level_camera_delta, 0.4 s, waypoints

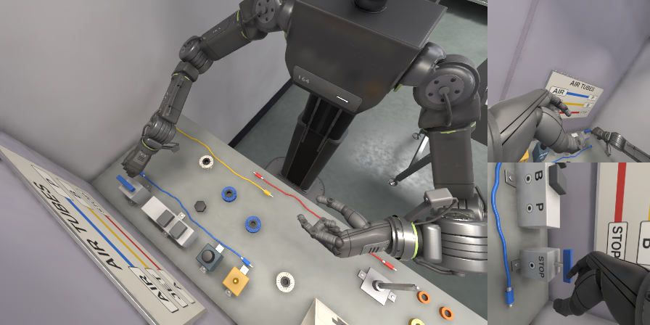R -393 712 346, -65 73 20, -29 0 -96, 24, tips 13 13 105, 13 64 105, 5 37 63, -9 34 56, -18 32 50. L 116 387 105, -65 34 68, 74 7 67, 24, tips 13 -13 105, 13 -64 105, 5 -36 63, -9 -34 56, -18 -32 50. Base. Camera 851, -1 89 46, 100 1 0

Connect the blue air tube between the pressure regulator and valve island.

R498512503500500500484t500514498i501487498m499500499r500500499l500501500 L473564491467500475490t500492500i500508499m500499500r500500498l500499500 B500500500
